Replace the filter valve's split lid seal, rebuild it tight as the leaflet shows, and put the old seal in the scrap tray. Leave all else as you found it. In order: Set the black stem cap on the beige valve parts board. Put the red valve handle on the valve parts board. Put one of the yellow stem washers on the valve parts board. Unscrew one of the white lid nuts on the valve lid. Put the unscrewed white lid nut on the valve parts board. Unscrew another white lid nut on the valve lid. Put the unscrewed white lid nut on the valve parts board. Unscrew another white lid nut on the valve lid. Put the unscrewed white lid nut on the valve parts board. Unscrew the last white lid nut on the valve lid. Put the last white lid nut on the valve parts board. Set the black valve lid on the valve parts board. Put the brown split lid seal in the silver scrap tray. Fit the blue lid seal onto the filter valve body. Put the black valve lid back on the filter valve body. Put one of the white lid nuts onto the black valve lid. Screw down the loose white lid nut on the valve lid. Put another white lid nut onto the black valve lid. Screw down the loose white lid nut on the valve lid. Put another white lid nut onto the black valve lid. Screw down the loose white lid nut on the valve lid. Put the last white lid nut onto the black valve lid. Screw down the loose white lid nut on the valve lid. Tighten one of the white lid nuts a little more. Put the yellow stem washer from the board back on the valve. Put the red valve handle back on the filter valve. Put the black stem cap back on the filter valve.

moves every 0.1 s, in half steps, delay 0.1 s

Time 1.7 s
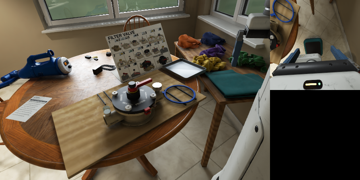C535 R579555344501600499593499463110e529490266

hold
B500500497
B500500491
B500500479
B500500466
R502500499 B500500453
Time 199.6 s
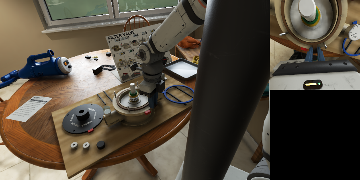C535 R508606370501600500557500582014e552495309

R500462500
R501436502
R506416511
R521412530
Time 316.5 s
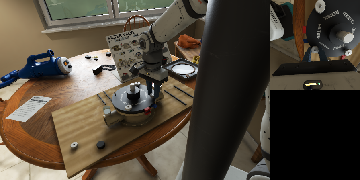C535 R509601380500600500445500584025e552496313

R500504500500606500500
R500504500500608500500
R500504500500608500500
R500504500498608501500
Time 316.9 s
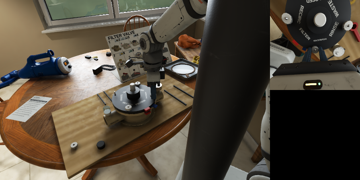C535 R509601380500600500522500598025e552496312

R498504501498608501500
R498504501498608501500
R498504501498608501500
R499504503498608501500
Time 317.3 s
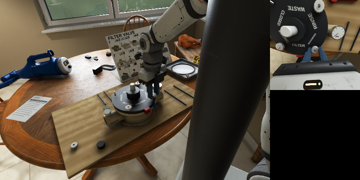C535 R509601380500600501590500543025e552496312

R501504502498608501500
R501504502498608501500
R501504502498608501500
R501504502498608501500
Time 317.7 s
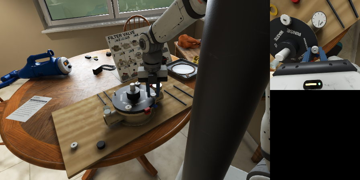C535 R509601380500600500593500465025e552496312

R501504502498608501500
R501504502500608500500
R501504502500608500500
R501504502500608500500
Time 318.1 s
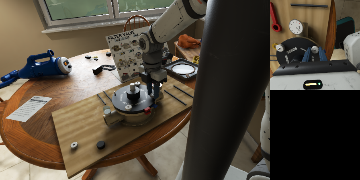C535 R509601380500600500539500408025e552496313

R501504502500608500500
R503504501500608500500
R503504501498608501500
R503504501498610501500
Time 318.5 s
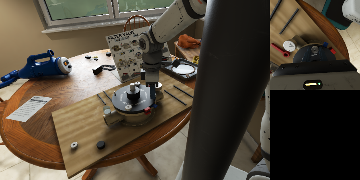C535 R509601380500600500460500408025e552496312

R502504499500602500515
R502504499498562501508
R500504500498522501500
hold
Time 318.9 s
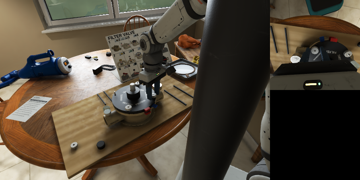C535 R509602380500600500429500430034e552496313

R500498500
hold
hold
hold
R500500500500454500500
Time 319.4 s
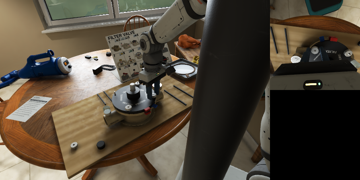C535 R509602380500600500429500430033e552496313

R500500500502408499500
R500500500502392499500
R500498500500390500500
R500500500500390500500
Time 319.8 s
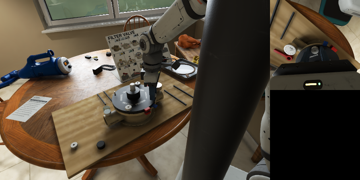C535 R509602380500600500507500400033e552496313

R500500500500390500500
R500500500500390500500
R500500500500390500500
R500500500500390500500
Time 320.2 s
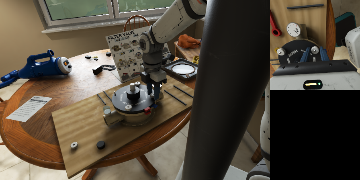C535 R509602380500600500572500430033e552496313

R500500500501390502500
R500500500501390502500
R500498500502388499500
R500498500502388499500
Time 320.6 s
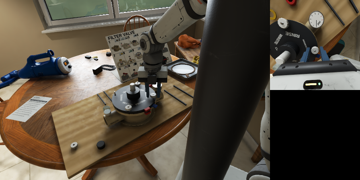C535 R509602380500600500600500506033e552496313

R500500500500390500500
R502500499500390500500
R500500500500390500500
R500500500502390499500
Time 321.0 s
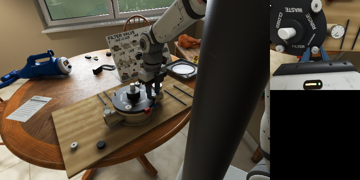C535 R509602380500600500562500578033e552496313

R500500500502390499500
R500500500500390500500
R500500500500390500500
R500500500500390500500
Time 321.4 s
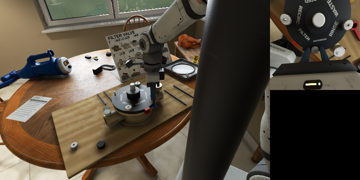C535 R509602380500600500484500599033e551496313

R500498500501390502500
R500500500501390502500
R502500499502390499500
R500500500502390499500
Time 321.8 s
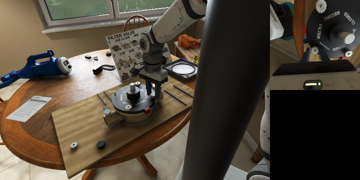C535 R509602380500600500416500554033e552496313

R500500500500390500500
R500500500500390500500
R500500500501396502500
R500498500501436502500
